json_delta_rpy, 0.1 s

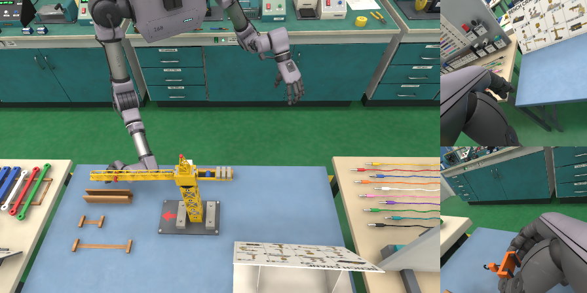R 234 -484 772, -17 -77 -62, -94 32 -13, 33, tips 15 22 124, 23 71 125, 5 70 125, -12 41 57, -27 39 53. L 396 329 1028, 0 0 -100, -100 0 0, 96, tips 15 12 123, 26 -105 124, 5 -106 125, -16 -106 122, -40 -102 103. Base. Camera 1066 -300 1802, -56 26 -79, 47 88 -4

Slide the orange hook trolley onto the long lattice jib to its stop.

{"right": {"position": {"x": 0.5, "y": -1.4, "z": 4.2}, "rotation": {"roll": -1.4, "pitch": -3.1, "yaw": -2.1}, "grip": 0.19, "little": {"little_x": -0.2, "little_y": 0.7, "little_z": -1.0}}}
